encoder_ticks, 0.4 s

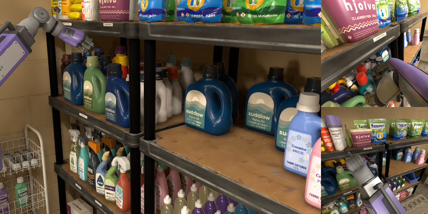R joints 23 127 22 -31 -77 97, 550 -303 347, 76 -19 -62, -29 -96 -6, 49, tips 15 16 122, 21 80 123, 4 79 123, -12 80 120, -28 83 106. Torso joints 653. Camera -877 -749 467, 96 7 -26, 8 -100 1
2307,3490,22,1697,1173,3146,49,15,16,122,21,80,123,4,79,123,-12,80,120,-28,83,106,653

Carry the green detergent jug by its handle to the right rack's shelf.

2358,3414,23,1896,1333,2963,47,15,16,122,21,78,123,4,78,123,-12,79,120,-28,81,107,653
